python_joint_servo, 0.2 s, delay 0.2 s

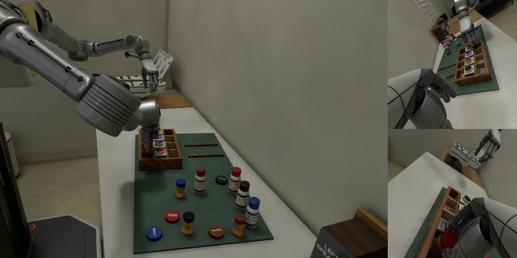R joints 51 58 -89 120 43 -29 15, 488 -114 94, 2 2 -100, 29 96 2, 23, tips 15 29 134, 26 69 135, 7 67 135, -11 46 60. L joints 24 56 -20 110 84 -75 -34, 573 310 211, 0 0 -100, -34 94 0, 60, tips 12 -13 134, 26 -89 136, 7 -89 135, -11 -44 71. Torso joints 818. Base. Camera 310 -1050 636, 33 84 -43, 94 -34 7
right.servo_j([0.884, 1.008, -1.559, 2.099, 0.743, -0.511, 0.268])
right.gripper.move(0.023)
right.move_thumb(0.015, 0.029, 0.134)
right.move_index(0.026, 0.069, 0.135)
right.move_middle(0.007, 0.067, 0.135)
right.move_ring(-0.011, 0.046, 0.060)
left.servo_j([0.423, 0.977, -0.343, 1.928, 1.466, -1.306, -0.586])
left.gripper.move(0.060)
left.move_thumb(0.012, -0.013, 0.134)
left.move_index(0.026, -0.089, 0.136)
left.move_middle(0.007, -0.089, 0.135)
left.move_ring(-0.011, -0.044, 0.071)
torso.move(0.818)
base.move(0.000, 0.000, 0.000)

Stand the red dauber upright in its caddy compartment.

right.servo_j([0.871, 0.992, -1.576, 2.068, 0.712, -0.487, 0.277])
right.gripper.move(0.008)
right.move_thumb(0.016, 0.042, 0.130)
right.move_index(0.024, 0.060, 0.132)
right.move_middle(0.007, 0.062, 0.133)
left.servo_j([0.423, 0.977, -0.343, 1.926, 1.466, -1.306, -0.587])
left.move_thumb(0.013, -0.013, 0.134)
left.move_index(0.026, -0.089, 0.135)
left.move_ring(-0.011, -0.044, 0.072)
